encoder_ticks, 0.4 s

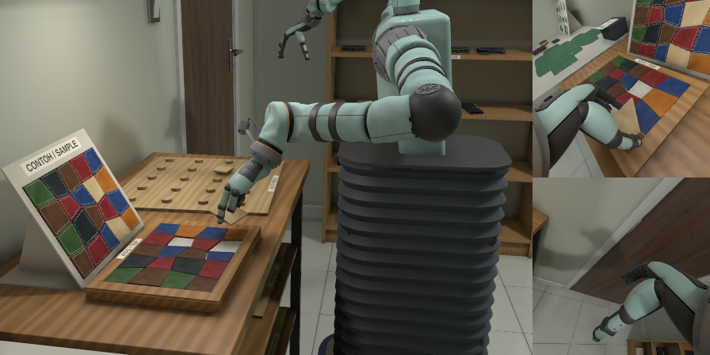R joints 31 142 -25 139 102 -51 90, 360 -376 275, 0 0 -100, 91 -42 0, 81, tips 13 -10 103, 18 89 104, 3 90 105. L joints -23 77 11 128 60 -85 144, 360 476 70, 34 -22 -91, -28 -95 13, 33, tips 13 -8 105, 13 -71 105, 6 -37 55. Torso joints 250. Base. Camera 88 1537 486, 18 -94 -30, -98 -18 0
2402,3659,1766,3634,3208,1469,3075,81,13,-10,103,18,89,104,3,90,105,1788,2923,2170,3504,2733,1079,3686,33,13,-8,105,13,-71,105,6,-37,55,250,0,0,2048

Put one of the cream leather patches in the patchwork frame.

2403,3660,1765,3634,3209,1469,3074,81,13,-10,103,18,89,104,3,90,105,1819,2868,2154,3426,2721,979,3863,19,13,-15,104,13,-64,105,5,-37,55,250,0,0,2048
